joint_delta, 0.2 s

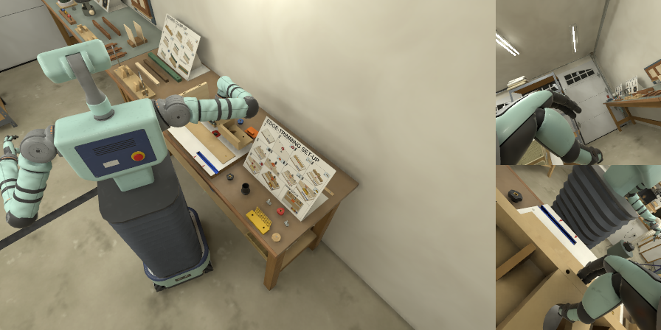R joints -12 77 -2 102 135 -101 -74, 253 -456 114, 3 -12 -99, -32 94 -12, 39, tips 14 14 105, 18 66 105, 4 66 105. L joints -23 35 22 105 116 -16 -46, 392 490 172, 77 -20 -61, -64 -30 -71, 60, tips 12 -3 104, 18 -76 105, 4 -76 105. Torso joints 328. Base. Camera -846 -196 1182, 56 -22 -80, -37 -93 0

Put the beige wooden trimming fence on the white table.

R479491520508483515486485t503525493i499484497m500491498 L501499501499501498499501t500500500i500500500m500499500
